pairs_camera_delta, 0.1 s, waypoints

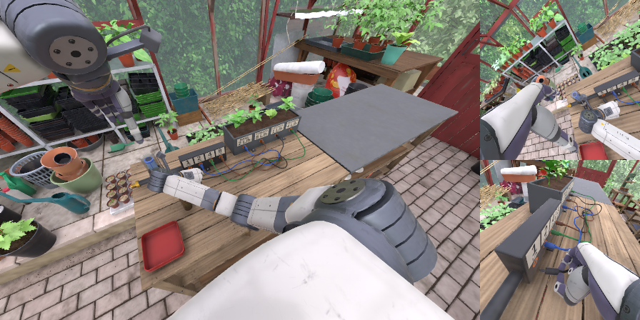R -221 88 767, -18 33 93, 91 -30 28, 0, tips 16 37 106, 19 54 108, 7 45 63, -10 43 56, -22 42 51. L -257 -80 378, 0 68 74, 63 57 -52, 96, tips 15 12 123, 21 -106 124, 4 -106 125, -13 -107 122, -28 -104 102. Base. Camera 1452, 0 -68 -74

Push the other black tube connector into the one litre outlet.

R: position x=+2 y=-5 z=+10 rotation rx=+1.0 ry=+3.5 rz=+3.8 thumb thumb_x=+3 thumb_y=+5 thumb_z=-2 index index_x=+1 index_y=-5 index_z=-3 middle middle_x=+0 middle_y=-1 middle_z=+1 ring ring_x=+1 ring_y=-1 ring_z=+0 little little_x=+1 little_y=+0 little_z=+0 | L: position x=+1 y=+0 z=+0 | base forward=+0 left=+0 turn_left=+0.1
